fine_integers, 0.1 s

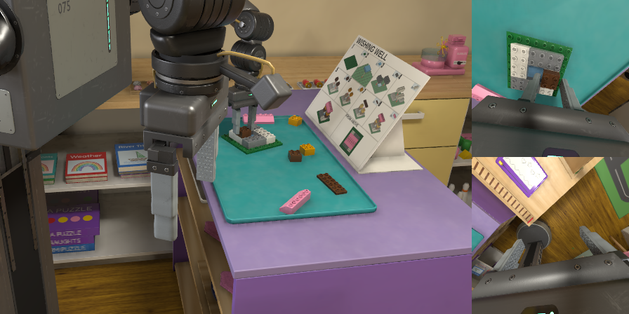R 451 -368 1150, 0 0 -100, 0 -100 0, 110. L 295 535 835, 0 0 -100, -64 -77 0, 40. Base. Camera 610 -820 1437, -21 87 -45, 96 26 5
45073,-36801,115042,-31414,3,7,11000,29498,53537,83526,-29536,10677,-29,3952,0,0,0

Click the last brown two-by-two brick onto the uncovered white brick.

45081,-36772,115031,-31415,2,6,11000,30705,53267,85827,-29300,11316,-41,3952,1,1,2
